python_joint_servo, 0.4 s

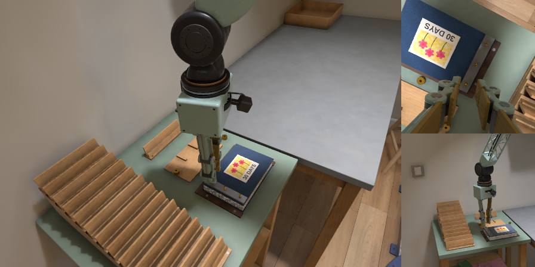R joints -12 49 95 0 37 4, 843 176 96, 0 0 -100, -14 99 0, 28. Torso joints 163. Base. Camera 664 544 574, 36 -66 -66, -90 -42 -7
arm.servo_j([-0.213, 0.852, 1.655, 0.000, 0.639, 0.071])
arm.gripper.move(0.028)
torso.move(0.163)
base.move(0.000, 0.000, 0.000)

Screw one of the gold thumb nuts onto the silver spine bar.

arm.servo_j([-0.183, 0.942, 1.427, -0.001, 0.774, -0.581])
